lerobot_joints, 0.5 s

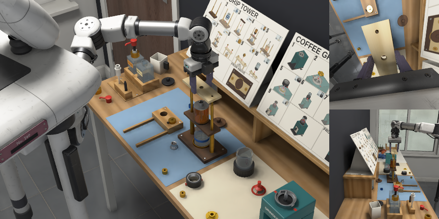R joints -36 107 85 99 73 92 45, 729 -135 275, 0 0 -100, 94 -33 0, 53. Torso joints 671. Camera -439 -973 1329, 59 51 -62, 62 -78 -5
{"j1.pos": -35.9, "j2.pos": 106.6, "j3.pos": 85.3, "j4.pos": 98.8, "j5.pos": 73.1, "j6.pos": 91.9, "j7.pos": 45.4, "grip.pos": 48, "t1.pos": 671.1}

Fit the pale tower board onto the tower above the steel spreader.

{"j1.pos": -36.1, "j2.pos": 105.9, "j3.pos": 86.1, "j4.pos": 99.5, "j5.pos": 73.9, "j6.pos": 91.0, "j7.pos": 45.3, "grip.pos": 40, "t1.pos": 671.1}
